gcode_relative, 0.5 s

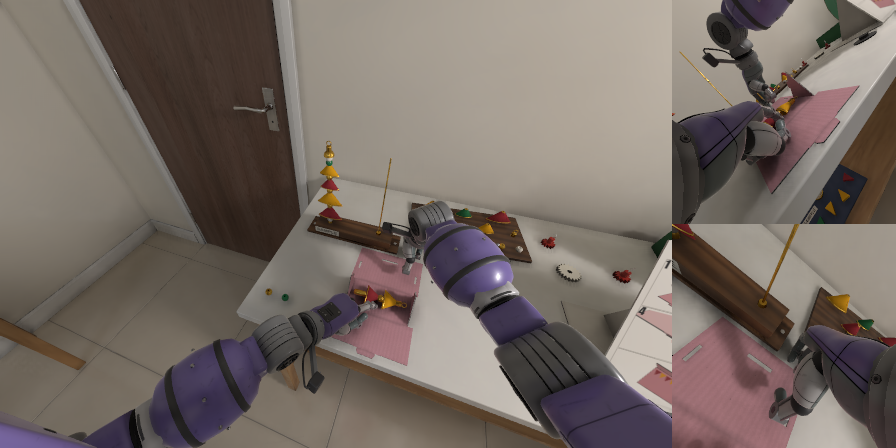R 609 -68 3, -26 1 -97, 96 -6 -26, 29, tips 16 16 107, 16 77 107, 6 44 74, -10 40 66. L 423 45 -16, 30 -21 -93, -77 53 -36, 0, tips 33 -78 94, 29 -113 120, 5 -40 64, -10 -38 59. Base. Camera 154 19 565, 70 17 -69, 23 -97 0

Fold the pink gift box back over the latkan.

T1 G91 G1 X-10.2 Y1.4 Z0.0 A0.0 B0.0 C0.0 S29.4
T2 M100 (index) 0.1 2.2 1.7
